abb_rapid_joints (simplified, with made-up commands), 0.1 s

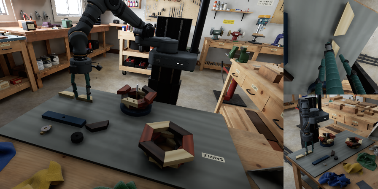R joints 77 -49 53 90 -11 42 -15, 466 -347 50, 0 0 -100, -41 -91 0, 68. Torso joints 851. Base. Camera 1058 161 459, -85 -26 -47, -33 94 8
MoveAbsJ [77.1,-49.4,53.3,90.3,-10.7,42.2,-14.7], v10, fine, tool0;
g_MoveTo 67.7;
Set_torso [850.7];
Set_base [0.0,0.0,0.0];

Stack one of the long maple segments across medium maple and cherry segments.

MoveAbsJ [77.0,-49.3,54.7,90.1,-10.2,40.6,-13.7], v60, fine, tool0;
